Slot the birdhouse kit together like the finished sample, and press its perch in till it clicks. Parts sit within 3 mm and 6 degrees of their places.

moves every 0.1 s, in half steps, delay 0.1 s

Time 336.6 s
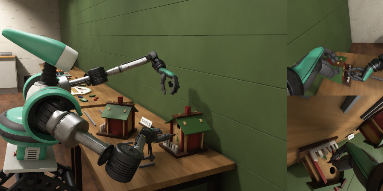C513 R535623547588500548459550576000t514540623i523548624m506561628r490543556l478542551e488596425 L536568562497595468412513545025t515473624i524433625m506433625r490460566l479461560e438554590

L532514488520512472500
L532514488520512472500
L532520488520512472500
L532522490519512470500
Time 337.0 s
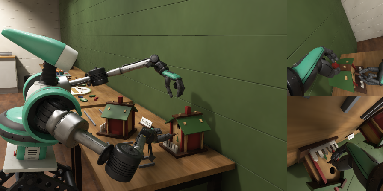C513 R535623547588500548459550576000t515540623i523551624m506560627r490543556l478542551e488596425 L544572559515597481420523555025t515473624i524433625m506433625r490460566l479461560e439555588

Ri500500501m500489495 L530528488518512473500
L528532489516512475500
L520534491513508480500
L511532493509504487500
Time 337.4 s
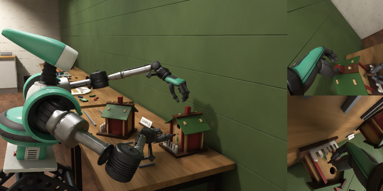C513 R535624547588500548459550576001t515540623i523551625m506560627r490543556l478542551e488596425 L552578557533594492431530566025t515473624i524433625m506433625r490460566l479461560e440559588

L504520499
L500506500500502498500
L500500500
L500500500500500500500
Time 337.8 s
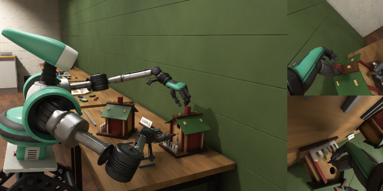C513 R535624547588500548459550576001t514540623i524551625m506560627r490543556l478542551e488596425 L553582557538592495435531569025t515473624i524433625m506433625r490460566l479461560e440562589

hold
hold
hold
L500506500t500495500i500504500m500504500
L500514500
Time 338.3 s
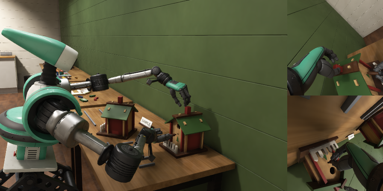C513 R535624547588500548459550576001t514540623i524551625m506561627r490543556l478542551e488596425 L554582557538592495435531569025t515473624i524433625m506433625r490460566l479461560e440562589

L501518498t500495500i500504500m500504500
L502518500t500496500i500504500m501504500
L502518500t500496500i500504500m501504500
L500518500500502500500t500496500i500504500m500504500
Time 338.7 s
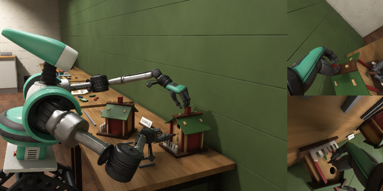C513 R535624547588500548459550576001t514540623i524551625m506561627r490543556l478542551e488596425 L554586557538592495435531569015t515467624i524438625m506438625r490460566l479461560e440564589

L500518498t500496500i500504500m500504500
L501518498t500495500i500504500m500504500
Rt500509496i500500499m500489496 L502516500500500498500t500495500i500504500m500504500
L500514500t500495500i500505500m500505500
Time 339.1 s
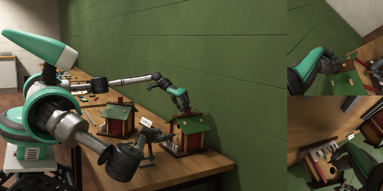C513 R535624547588500548459550576001t514540623i524551625m506561627r490543556l478542551e488596425 L554590556538592494435531570005t515463625i524443625m507443625r490460566l479461560e441567589

L500516500t500496500i500505500m500505500e499500504
L500518500t500498500i500501500m500501500e499502502
L500520500t501492497i499503498m499503498r500500499l500500499
L500528500t502483493i498508496m499508495r500500497l500500497
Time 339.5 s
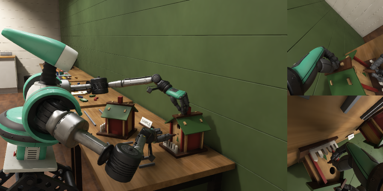C513 R535623547588500548459550576000t514541622i524551624m506561628r490543556l478542551e488596425 L554593556539592494435532569000t515457624i524447626m507447626r490460566l479461560e440567590

L502534500t504475488i497513494m499513493
L505536497t504476488i497513495m499514493r500500497l501500497
L506538499t504477488r500500497l501499497
L504538499
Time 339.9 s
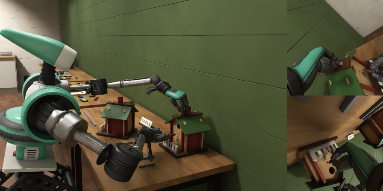C513 R535623547588500548459550576000t514541622i524551624m506561628r490543556l478542551e488595425 L554593556541591493436534569000t515453623i524449624m508447625r490460563l479461557e440569590

R504502501 Lm497513493r500500497l500500498
Lr500500497l500500498
L504538499503502505500l500500498
Lr500499498l500499498
hold
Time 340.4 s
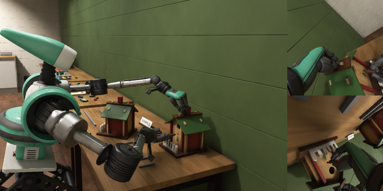C513 R535623547588500548459550576000t514541622i524551624m506561628r490543556l478542551e488596425 L554593556540591493436534569000t515453623i524450624m508447625r491460559l479460553e440569590

Lr499499499l500499499
Lr499499499l500499499
R506502500500494500500
R508502500499488502500 L504540499r500499499l500499499
R512502497499484502500 Lr500499499
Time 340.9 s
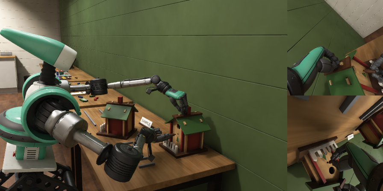C513 R535623547587500549458550575000t514541622i524551624m506561628r490543556l478542551e488595425 L554593556540591493436534569000t515453623i524450624m508447625r490459557l478459551e440569590

R514502497499482504500
R512504499499484504500 Lr500499499
R510502499499488502500t501508498m500488495
hold
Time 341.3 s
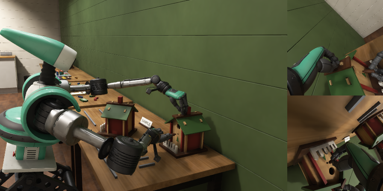C513 R536623547581502559448550569000t514541622i524551624m506561628r490543556l478542551e490588423 L554593556540591493436534569000t515453623i524450624m508447625r490458556l478458551e440569590

R506502500
hold
hold
hold
hold
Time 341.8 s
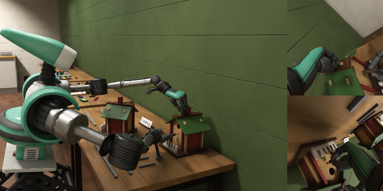C513 R536623547579503561446550568000t514541623i524551624m506561628r490543556l478542551e491585423 L554593556540591493436534569000t515453623i524450624m508447625r490457556l478458551e440569590

hold
R507506502
R509508502
hold
R506504500
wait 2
R507504504500504500500
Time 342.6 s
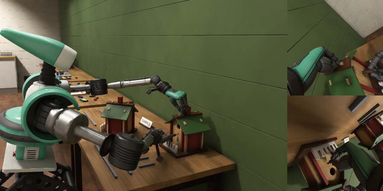C513 R537624547579503561446550568000t514541623i524551624m506561628r490543556l478542551e491586424 L554593556540591493436534569000t515453623i524450624m508447625r490457556l478458551e440569590

R510504508500508500500
R510504508
R512502505t502508497
R510502506
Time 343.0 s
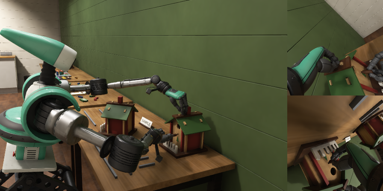C513 R538624548581502558448550570000t514541623i524551624m506561628r490543556l478542551e491588425 L554593556540591493436534569000t515453623i524450624m508447625r490457556l478458551e440569590

R509502504
R509504504
R509504502500502500500
R509504502
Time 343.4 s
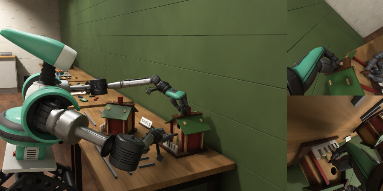C513 R539624548581502559448550569000t514541623i524551624m506561628r490543556l478542551e491587426 L554593556540591493436534569000t515453623i524450624m508447625r490457556l478458551e440569590

hold
R511504503t501509496i499499500m500487494
Rt502510496i499498500
R511502503t502512495i499497499m500486493
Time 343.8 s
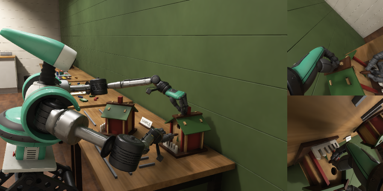C513 R539624549581502558449550570000t514541623i524551624m506561628r490543556l478542551e491588426 L554593556541591493436534569000t515453623i524450624m508447625r490457556l478458551e440569590

R513502503
hold
R511502503
hold
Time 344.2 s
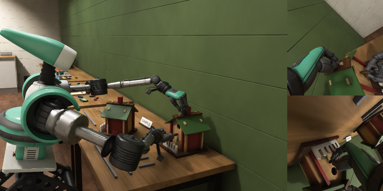C513 R539624549581502558449550570000t515541622i524551624m506561628r490543556l478542551e491588426 L554593556541591493436534569000t515453623i524450624m508447625r490457556l478458551e440569590

hold
hold
R513502501 L501540498
R515500500
R516498500 L499540496
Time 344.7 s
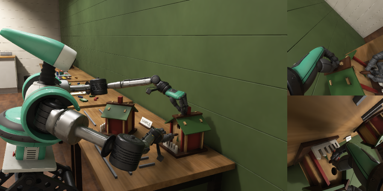C513 R539624549581502558449550570000t515541622i524551624m506561628r490543556l478542551e491588426 L554593556541591493436534569000t515453623i524449624m508447625r490457556l478458551e440569590

R518498499
R517498502495502497500 L499540496
R517496502488502493500
R516494504483502492500
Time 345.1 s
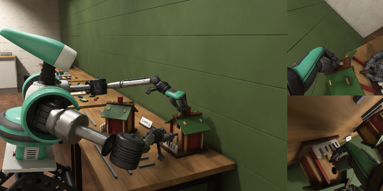C513 R540623548581502558449551569000t515542622i524551624m506562627r490543556l478542551e492586426 L553593556541591493436534569000t515453623i524449625m508447625r490457556l478458551e439569591

R516494504486502493500
R516502504504500501500
R517510502521500511500
R515516500529500517500
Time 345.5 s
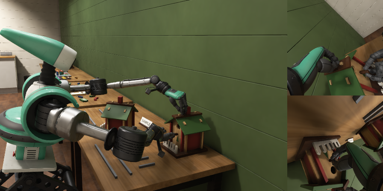C513 R540622549581503558451557566000t515542622i524551624m506562627r490543556l478542551e493582428 L553593556541591493436534569000t515453623i524449625m508447625r490457556l478458551e439569591

R515516500527500516500
R515508500505502503500
R513498503483502490500
R511490503471502483500
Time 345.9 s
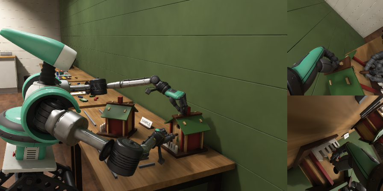C513 R540624549581502559446542573000t515542622i524550624m506562627r490543556l478542551e490590426 L553593556541591493436534569000t515453623i524449625m508447625r490457556l478458551e439569591

R513490503473502484500
R513498503493502498500
R513508503518500512500
R513514503529500517500
